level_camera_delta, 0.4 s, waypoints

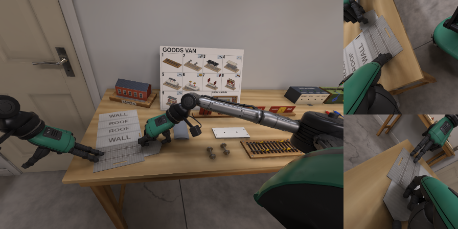R -35 433 350, -8 99 9, -95 -5 -30, 29, tips 16 16 107, 16 77 107, 6 44 74, -10 40 66, -21 39 59. L -319 420 248, -30 95 -9, -90 -31 -32, 96, tips 17 30 115, 27 -144 96, 4 -161 92, -8 -30 78, -19 -32 73. Base. Camera 435, 4 63 78, 100 -7 0

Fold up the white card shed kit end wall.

R485472496505500484498t499501499i500500500m500500500r500500500l501500500 L494511497495499508500t500500500i498506506m497510514r499500501l502500500 B500500500
